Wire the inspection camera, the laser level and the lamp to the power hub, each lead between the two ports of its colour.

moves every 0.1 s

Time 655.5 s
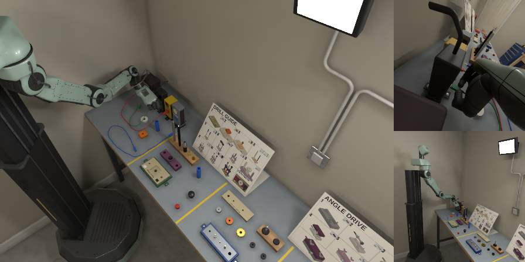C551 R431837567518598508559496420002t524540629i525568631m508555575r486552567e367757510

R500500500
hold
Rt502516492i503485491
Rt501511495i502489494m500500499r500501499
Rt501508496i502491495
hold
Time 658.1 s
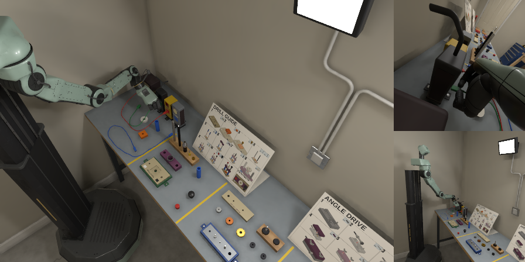C551 R432837567518598508559496420001t521541628i525568631m508555575r486552567e367757510

R501500499
hold
Rt505515493i503484490
Rt504511495i502488493m500500499r500501499
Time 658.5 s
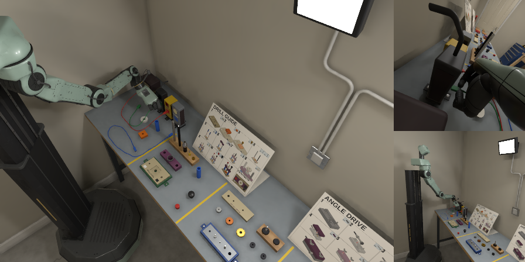C551 R432837567518598508559496420001t522541628i525568631m508555575r486552567e367757510

Rt504509496i501490494
Rt504511495i502488493
Rt503509496i502490494
Rt503511495i502488493m500500501
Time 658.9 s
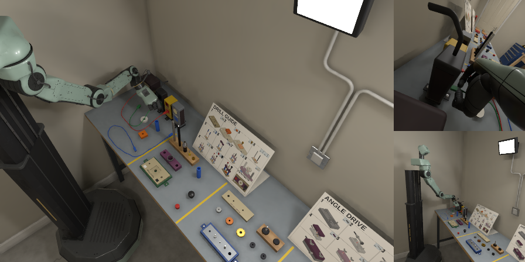C551 R432837566518598508559496420001t523540628i525568631m508555575r486553566e367757509

Rt503514493i502487491r500499501
Rt503516492i503485490
Rt503517491i503483489
Rt503519490i501481487
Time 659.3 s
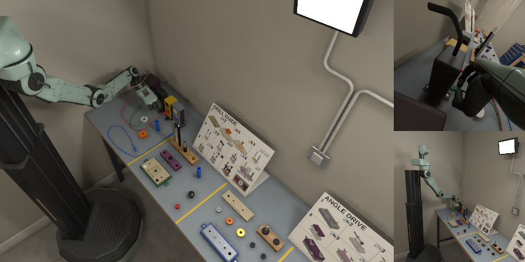C551 R432837566518598508559496420001t523541628i527568631m508555575r486552567e367757509

Ri502481487
Rt504517491i502483488
Rt504519490i503481487
R499500498t504516492i503484490
